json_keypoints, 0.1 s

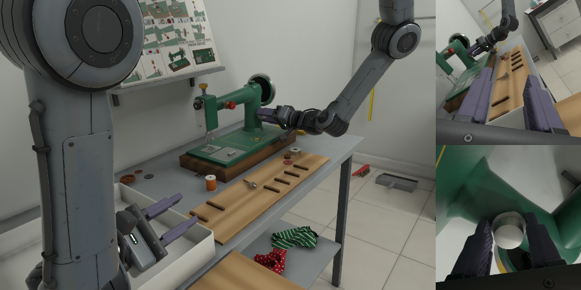R 438 -319 116, 100 0 0, 0 71 71, 40. L 153 328 145, 1 -100 0, -72 -1 -69, 38. Base. Camera -226 606 449, 66 -66 -36, -73 -68 -7
{"right": {"points": [317.8, -319.4, 116.9, 437.9, -340.1, 95.2, 437.8, -297.5, 137.7]}, "left": {"points": [152.0, 447.7, 145.5, 132.3, 327.6, 125.2, 174.2, 327.9, 165.2]}, "base": [0.0, 0.0, 0.000]}

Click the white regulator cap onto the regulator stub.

{"right": {"points": [312.0, -320.0, 117.0, 432.0, -342.5, 93.5, 432.0, -296.4, 139.5]}, "left": {"points": [152.2, 447.8, 145.5, 132.5, 327.6, 125.2, 174.4, 327.9, 165.2]}, "base": [-0.1, 0.0, 0.000]}
